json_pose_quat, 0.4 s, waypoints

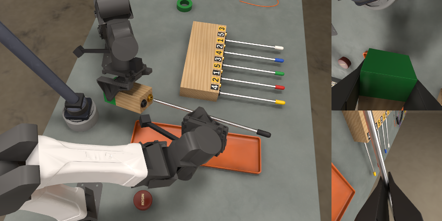R 342 -62 166, 46 83 -32, -4 38 92, 7. L 116 20 116, 8 -41 -91, 46 82 -33, 60. Camera 270 -436 781, -2 52 -85, 100 4 1
{"right": {"position": [0.342, -0.062, 0.166], "rotation": [0.209, 0.114, 0.803, 0.546], "gripper": 0.007}, "left": {"position": [0.116, 0.020, 0.116], "rotation": [0.090, 0.225, 0.951, -0.193], "gripper": 0.060}}

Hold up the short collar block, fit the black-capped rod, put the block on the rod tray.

{"right": {"position": [0.341, -0.062, 0.166], "rotation": [0.209, 0.115, 0.803, 0.546], "gripper": 0.000}, "left": {"position": [0.120, 0.014, 0.118], "rotation": [0.088, 0.223, 0.951, -0.194], "gripper": 0.050}}
